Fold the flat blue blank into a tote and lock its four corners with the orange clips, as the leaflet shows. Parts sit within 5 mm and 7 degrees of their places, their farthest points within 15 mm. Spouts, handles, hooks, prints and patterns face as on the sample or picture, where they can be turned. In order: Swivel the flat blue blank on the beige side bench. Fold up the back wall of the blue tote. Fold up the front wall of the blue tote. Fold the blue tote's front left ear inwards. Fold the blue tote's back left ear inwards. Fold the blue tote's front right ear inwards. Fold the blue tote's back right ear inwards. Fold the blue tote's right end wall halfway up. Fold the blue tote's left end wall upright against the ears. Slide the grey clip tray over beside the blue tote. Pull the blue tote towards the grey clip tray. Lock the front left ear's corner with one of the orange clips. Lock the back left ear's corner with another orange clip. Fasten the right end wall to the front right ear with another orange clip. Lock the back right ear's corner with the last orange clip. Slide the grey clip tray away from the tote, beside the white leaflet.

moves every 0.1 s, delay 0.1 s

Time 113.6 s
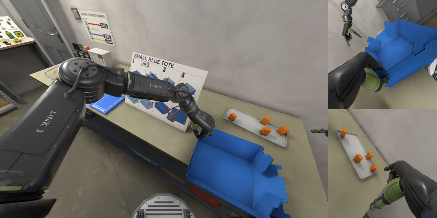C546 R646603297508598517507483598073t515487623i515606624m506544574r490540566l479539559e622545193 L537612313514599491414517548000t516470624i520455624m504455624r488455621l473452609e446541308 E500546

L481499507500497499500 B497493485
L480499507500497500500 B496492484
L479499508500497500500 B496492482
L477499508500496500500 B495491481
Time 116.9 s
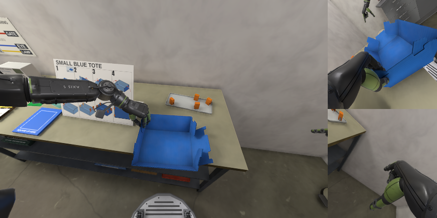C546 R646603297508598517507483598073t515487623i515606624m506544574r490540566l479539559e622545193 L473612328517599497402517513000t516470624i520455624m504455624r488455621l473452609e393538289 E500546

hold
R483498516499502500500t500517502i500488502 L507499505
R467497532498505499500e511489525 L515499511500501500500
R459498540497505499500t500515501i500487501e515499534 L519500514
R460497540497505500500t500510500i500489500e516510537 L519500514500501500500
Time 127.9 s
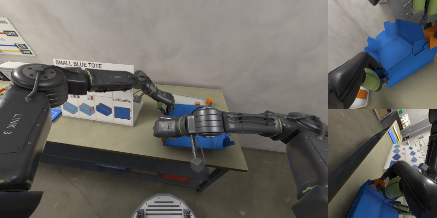C546 R498605307497593536401493509004t517533624i516559625m507545563r490543556l478541551e597573294 L502612347517599497402517513000t516470624i520455624m503455624r487455620l473452609e422543305 E500546

R501497512492500501500
R501497513494500500500 Lt502472490r501501500
R500498513495500500500
R500498513495500501500e499495502
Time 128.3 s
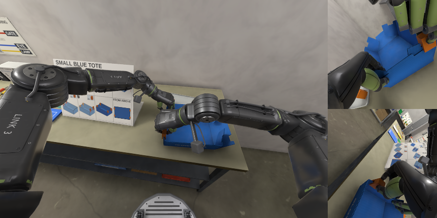C546 R498604312497597524401494510004t517533624i516559625m507545563r490543556l478541551e598571294 L502612347517599497402517513000t516470624i520455624m503456624r488455620l473452609e422544305 E500546

R500498510496500501500t503531486
hold
hold
R500499499500500500500
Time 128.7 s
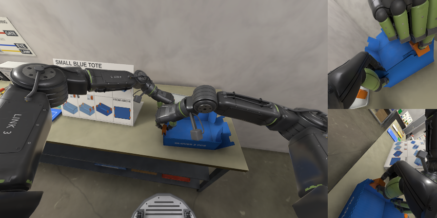C546 R498604316496598518401494510004t517533624i516559625m507545563r490543556l478541551e598569294 L502612347517599497402517513000t516471624i520455623m503455624r488455621l473452609e422543305 E500546

hold
hold
hold
R499501502501497499500
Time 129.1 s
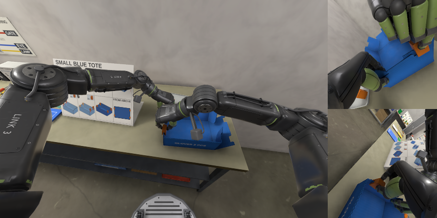C546 R498604316496598518401494510004t517533624i516559625m507545563r490543556l478541551e598570294 L502612347517599498402517513000t516471624i520455623m503455624r488455621l473452609e422543305 E500546

R499503505501494498500
R499505505501495498500
R499507502
R500508499500499499500
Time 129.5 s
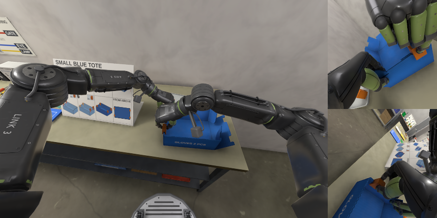C546 R498606318497598519400496504004t517533624i516559625m507545563r490543556l478541551e596570295 L502612347517599497402517513000t516471624i520455623m503455624r488455621l473452609e422543305 E500546

R500508499
R500506499
R500502499
hold
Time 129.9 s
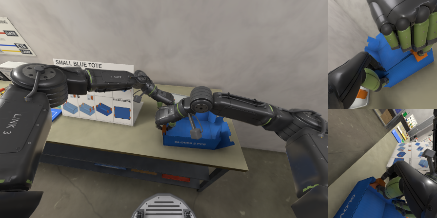C546 R498608318497598519400497503004t517533624i516559625m507545563r490543556l478541551e596571295 L502612347517599498402517513000t516471624i520455623m503455624r488455621l473452609e422543305 E500546

hold
Rt501517495i503483494 Lt501485496i499510495m501504498
R500501500t499500500i500499500 Lt500499500i500501500m500501500r500501500
Rt500498500i499502500 Lt500502500i500498500m500498500r500498500l500498500
R500501499t500496500i499504500 L500500499t500504499i501493501m499495500r500497499l499496500
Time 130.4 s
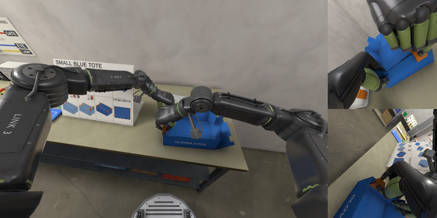C546 R498608318497598519400497503006t517532624i517560626m507545563r490543556l478541551e596571295 L502612347517599497402517513003t515472624i520454624m503455625r488455621l473452609e422543305 E500546

R500499499t499490500i499510500m500500502r500499502l500499501 L498500499500499500500t500508500i501485500m499484500r500485500l499486501
Rt499480500i500522499m500500504r500497503l501497503 L496500499500498500500t500512500i501476501m499478501r499480502l499482501
R500497499t499484500i500517500m500499504r500498506l500498505 L495498500500498500500t500507500m500486500r498479502
R500495499t499491500i500510500m500498508r500499504 L495498500500497500500t500499500i500488500m500491500r500489500l500490500
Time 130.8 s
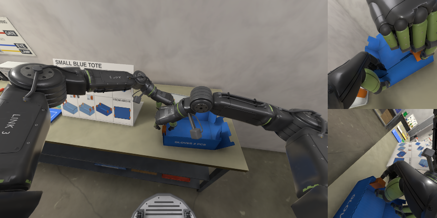C546 R498608318497598519400497503027t516518625i515576625m507545566r490541558l479539553e596571295 L501612347517599497402517511029t515482624i521438625m502437625r487438622l472437609e421543304 E500546

R500484499m500499507r500500503l500500503 L495499499t500493500m502495500r500495499l501493500
R500472498i499499500m500500506r500500502l500501503 L496497499501498500500
R505468497r500500502 L497486499
R514471496r500500502l501500502 L497473499500499500500
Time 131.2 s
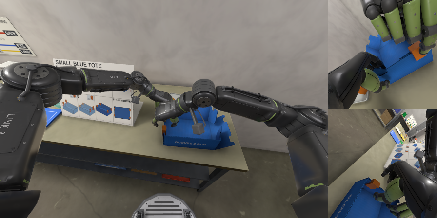C546 R498600318497598519400497503034t515513624i515581626m507544573r490541562l478539557e596568296 L499611347517599499402517508031t515477624i521431625m504431625r487430621l473428610e419542304 E500546

R528479494r500500502 L498467499
R538485492r500500502l501500501 L497467499
R538490497500503500500r500500502l500500501 L491472500
R531494503500506500500e522494479 L482478501
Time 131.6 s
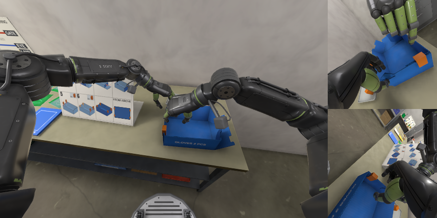C546 R511592316497598519400497504034t515513624i515580625m507544574r490540565l479539559e605563290 L498598347517598499402517508031t515476624i521431625m504430625r487430621l473428609e417535302 E500546

R523497510500512500500 L469488502
R517498515500517499500 L461497500
R512499518499518499500 L463503491500500499500
R511500519499518499500 L471505481500499497500
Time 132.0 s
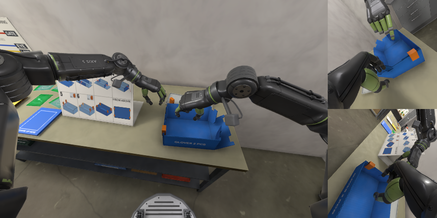C546 R521591321502598519403497523034t515513624i515580625m507544574r490540566l479539560e612561283 L485594347518598499402518508031t515476624i521431625m504430625r487430621l473428609e409533298 E500546

R511500520500519499500 L481507471500499496500e470501482
R511500521500519499500 L489509463500499495500e472501481
R511500521500518499500 L493510459499498495500e472505480
R510500520500518500500 L493510458499498495500e472507478
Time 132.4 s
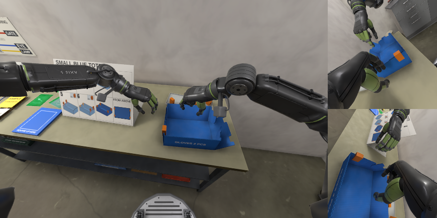C546 R526592331508598517413498550034t515513624i515580625m507544574r490540566l479539560e612560283 L478598334524597499403524506031t515476624i521431625m504430625r487430621l473428609e396534289 E500546

R510500520500519500500 L494510458500498494500
R511500521500519499500 L494511458500499494500
R511500521500519499500 L494511458499499495500
R511500521501518499500 L494510458499498495500
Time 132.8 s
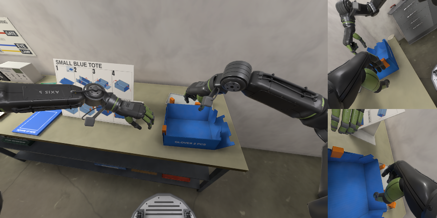C546 R531592340513598514431499572034t515513624i515580625m507544574r490540566l479539560e611560285 L476603316532595500405532503031t515476624i521431625m504430625r487430621l473428609e384537279 E500546

R511500521501518499500 L494510458499498495500
R511500521500519499500 L495511459499499495500
R511501521500519499500 L500511464500499495500e483521478
R511502521500518499500 L506512470500499495500e490521487
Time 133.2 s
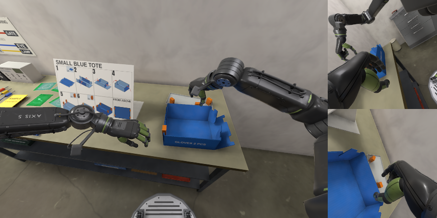C546 R536592350517598509454499589034t515513624i515580625m507544574r490540566l479539560e607560289 L474608299539592500408539500031t515476624i521431625m504430625r487430621l473428609e375543268 E500546

R512504521500518500500 L516513479
R512506521500518500500 L525513488
R513510521500517499500 L532514494500500500500
R512514520500516499500e488502509 L535515497
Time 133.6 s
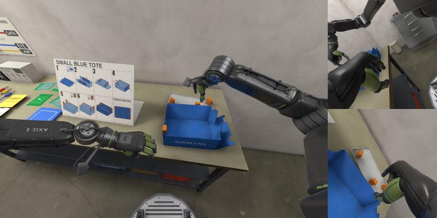C546 R541595360519598504479500598034t515513624i515580625m507544574r490540566l479539560e602560293 L482614291542591500409542500031t515476624i521431625m504430625r487430621l473428609e376549270 E500546

R511519520500514500500e490504507 L534513499
R511523520500513500500 L530511502
R511527519500512499500 L520507510
R510527517501511499500 L509503517
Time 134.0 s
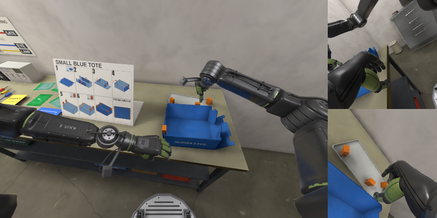C546 R546604368520598499501501600034t515513624i515580625m507544574r490540566l479539560e597562296 L496620292542591500409542500031t515476624i521431625m504430625r487430621l473428609e387551285 E500546

R506516510501507500500 L502500513
R501504503
hold
hold
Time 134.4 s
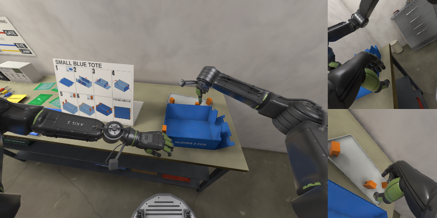C546 R548610372520598498509500600034t515513624i515580625m507544574r490540566l479539560e594566297 L497620297542591500409542500031t515476624i521431625m504430625r487430621l473428609e390553287 E500546

L500499499
hold
R501499499
R501499499
R501499499
hold
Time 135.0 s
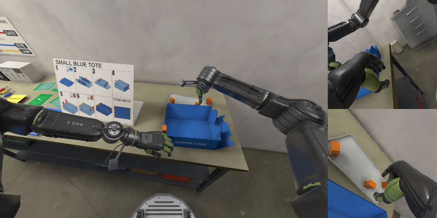C546 R548610372521598498509500600034t515513624i515580625m507544574r490540566l479539560e594566297 L497620297542591500409542499031t515476624i521431625m504430625r487430621l473428609e390553288 E500546

hold
hold
R500506501494500500500t499505500i500495500
R500513503488500501500 L501499500
R500514503489500501500t500505500i500495500
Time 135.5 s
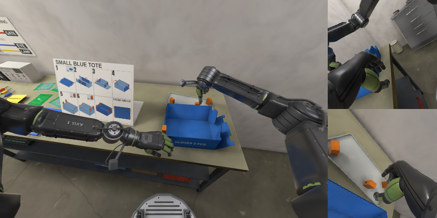C546 R548611373521598495509504600033t515514624i515579625m507544574r490540566l479539560e593566298 L497620297542591500409542499031t515476624i521431625m504430625r487430621l473428609e390553288 E500546

R500512501493501501500t500504500i500494500
R500511500t500504500
R500510499t500504500i500494500
R500509499t500504500i500494500
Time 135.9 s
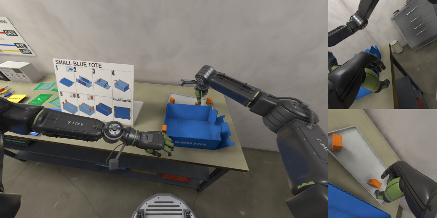C546 R548618373519597483510516598023t515520625i515572626m507544574r490540566l479539560e589567300 L497620297542591500409542499031t515476624i521431625m504430625r487430621l473428609e390553288 E500546

R500509499t500504500i500494500
Rt500505500i500494500
R500501499t500505500i500494500
Rt500505500i501494500
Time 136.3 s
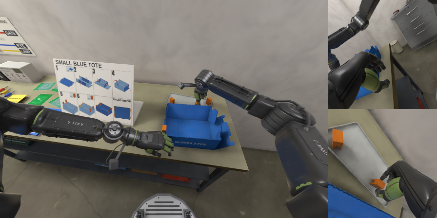C546 R548622373519597483510516598015t515524625i515565626m507544574r490540566l479539560e589569300 L497620297542591500409542499031t515476624i521431625m504430625r487430621l473428609e390553288 E500546

Rt500505500i501494500
Rt500505500i501494500
Rt500503500
Rt501512496i502487495m500500499r500500499l500500499
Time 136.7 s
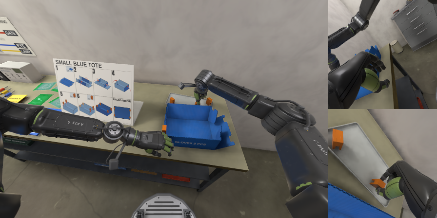C546 R548621373519597483510515598008t515529625i516560626m507544574r490540566l479539560e589569300 L497620297542591500409542499031t515476624i521431625m504430625r487430621l473428609e390553288 E500546

R500496499t502525491i504476489m500500497r500500497l500500497
R500484499t504534484i506468482l501500497
R499469499t504533485i506469483m500500497r500500497e500484503
R497460497t505533486i505468483m500500497r500500497l501501498e499479504
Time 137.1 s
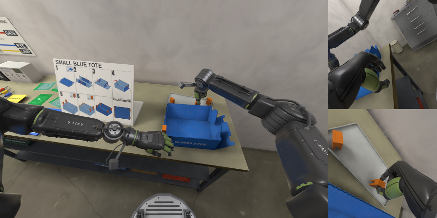C546 R548619373519597483510515598004t514532624i518557626m507544571r490540563l479539557e589568300 L497620297542591500409542499031t515476624i521431625m504430625r487430621l473428609e390553288 E500546

R495457496m500500497l501501498
R493458495499499500500t507532486m500500497r500500497l500500498
R491461494m500500497r500500497l500500498
R489469493500496500500
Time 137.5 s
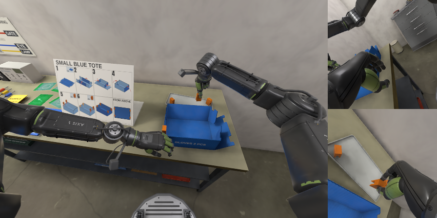C546 R546602372519597483509516598004t513532624i516557626m507544568r490540560l479540555e588560301 L497621297542591500409542499031t515476624i521431625m504430625r487430621l473428609e390553288 E500546

R489479492500492500500m500500497r500501497l500501498
R489486492499487501500
R489490492499483501500
R489493492500482501500m500501498r499501499l500501499
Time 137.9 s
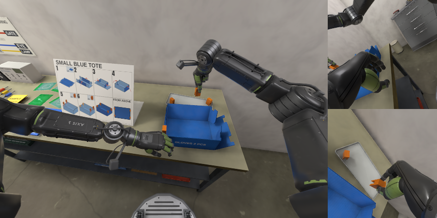C546 R542592369521597485498516599004t514532624i516558626m507544565r491541557l479541552e588556302 L497621297542591500409542499031t515476624i521431625m504430625r487430621l473428609e390553288 E500546

R489494492500482501500
R490495492500481501500e506498497
R489497492499481501500
R489497492499482501500
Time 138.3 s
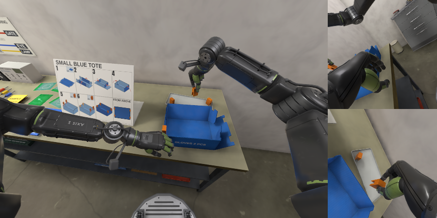C546 R537590367523597490470517594005t514532624i516558626m507545563r490542556l478542552e590556300 L497621297542591500409542499031t515476624i521431625m504430625r487430621l473428609e390553288 E500546

R488498492500482501500
R489499492500482501500
R490499492499482501500
R490499492499482501500t508532486r500501499l500500499
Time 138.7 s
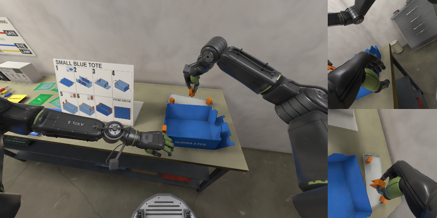C546 R532589364524597496445517582005t514532624i516558626m507545563r490542556l478542552e591557300 L497620297542591500409542499031t515476624i521431625m504430625r487430621l473428609e390553288 E500546

R489499492500482501500
R489499492500481501500
R489499492500481501500
R489499492499482501500
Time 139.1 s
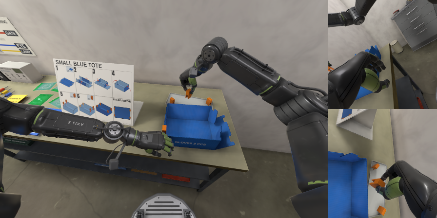C546 R528589361523597502424517563005t517532624i516557626m507545563r490543556l478542551e591558300 L497620297542591500409542499031t515476624i521431625m504430625r487430621l473428609e390553288 E500546

R489499492499482501500
R489499493499482501500t503532486
R488500494500482501500e494500503
R487500494500482501500
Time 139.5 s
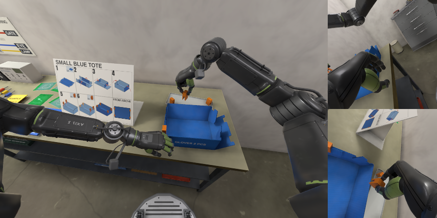C546 R523589358521598506410517540005t518532624i516557626m507545563r490543555l478542551e589560301 L497620297542591500409542499031t515476624i521431625m504430625r487430621l473428609e390553288 E500546

R486500495499482501500
R485501497498483501500t502532486
R483502499497486501500
R480503503493492501500
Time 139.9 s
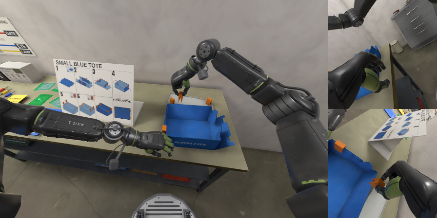C546 R516590357517598510402516514005t518532624i516557626m507545563r490543555l478542551e585560303 L497621297542591500409542499031t515476624i521431625m504430625r487430621l473428609e390553288 E500546

R476505507489498501500
R472506512487500501500
R471507513488500501500
R482504507493500501500
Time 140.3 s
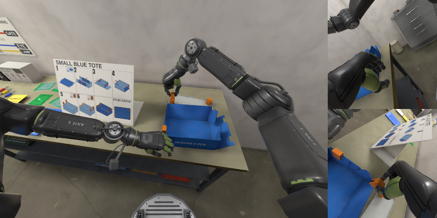C546 R506593359515599496401515505005t517532624i516557626m507545563r490543555l478542551e569559308 L497621297542591500409542499031t515476624i521431625m504430625r487430621l473428609e390553288 E500546

R495500501 L500499499
Rt502532486i507467482
hold
hold
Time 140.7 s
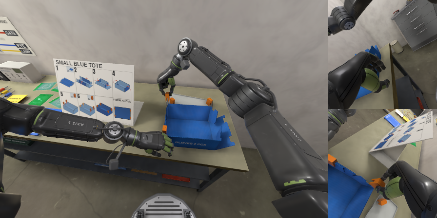C546 R501594361515598490401515503005t517532624i516557626m507545563r490543555l478542551e561558309 L497621297542591500409542499031t515476624i521431625m504430625r487430621l473428609e390553288 E500546

hold
R500504498500498504500
R501509496500497507500
R502511495500497507500
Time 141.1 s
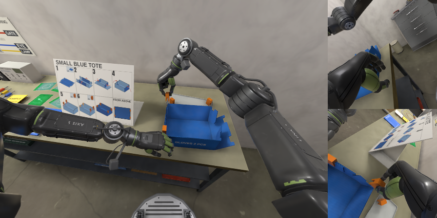C546 R501595361513599490401513502005t517532624i516557626m507545563r490543555l478542551e562559309 L497621297542591500409542499031t515476624i521431625m504430625r487430621l473428609e390553288 E500546

R501511495501498505500
R501511495500499502500t501532486
R500511495
R500510495501500500500
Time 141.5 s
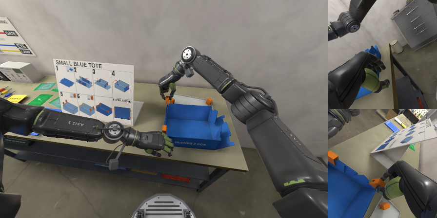C546 R501600359506599491400506499005t516532624i516557626m507545563r490543555l478542551e565565308 L497621297542591500409542499031t515476624i521431625m504430625r487430621l473428609e390553288 E500546

R500510494503500500500
R500509493505500499500e512506496
R500507492507500499500e515504496
R500504491510500499500
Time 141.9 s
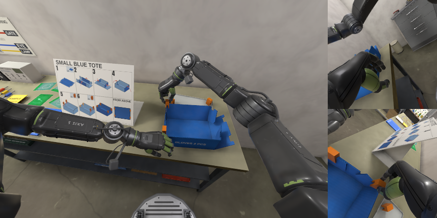C546 R501605357506600495400506499004t513532624i516558626m507545563r490543555l478542551e569568307 L497621297542591500409542500031t515476624i521431625m504430625r487430621l473428609e390553288 E500546

R500501489511500499500
R500499488509500499500t507532486 Ll499501500
R499499487507500499500
R498499485505499500500 L500499501500500500500l497501499
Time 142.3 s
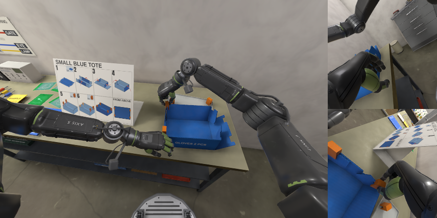C546 R501605354508599510400508501004t512532624i516558626m507545563r490543555l478542551e577569305 L497620297542591500409542500031t515476624i521431625m504430625r487430621l475428609e390553288 E500546

R498500483504499500500
R499501483504500499500 Ll494500500
R499501483504500499500
R500501489
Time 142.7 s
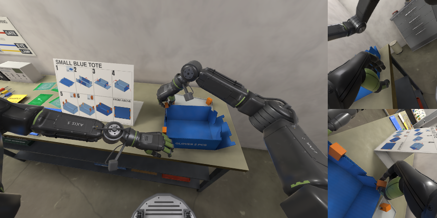C546 R500605349508598519400508501004t511532624i516557625m507545563r490543555l478542551e581570303 L497620296542591501409542501031t515476624i521431625m504430625r487430621l475429608e390553288 E500546

Ll496500500
Rt509532486 Ll496500500
hold
hold
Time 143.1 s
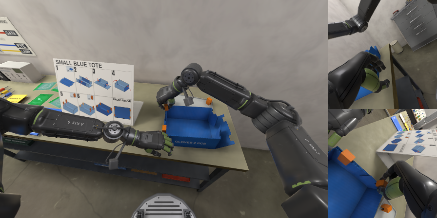C546 R500605347508597521400508501004t512532624i516557625m507545563r490543555l478542551e583571302 L497620297542591500409542500031t515476624i521431625m504430625r487430621l470429609e390553288 E500546

Ll499499500
Ll500499501
R501498499 Ll501500501
R500487499
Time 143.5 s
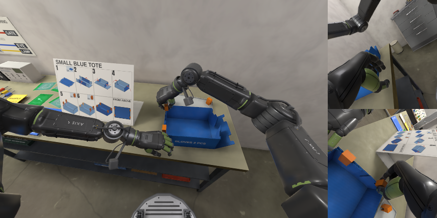C546 R500605347508597521400508501005t515532624i516557625m507545563r490543555l478542551e583571302 L497620297542591500409542500031t515476624i521431625m504430625r487430621l469428609e390553288 E500546

R501474499 Ll503500500
R502469500
R506472500500501501500
R513480502497506504500 Ll501500499
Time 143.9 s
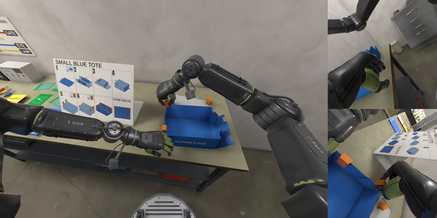C546 R500597347508598521400508501005t516531624i516557625m507545563r490543555l478542551e583567303 L497620297542591500409542500031t515476624i521431625m504430625r487430621l471428610e390553288 E500546

R520489505494510508500
R525495507492513509500
R527497506492514510500e523504487
R527498506492513510500
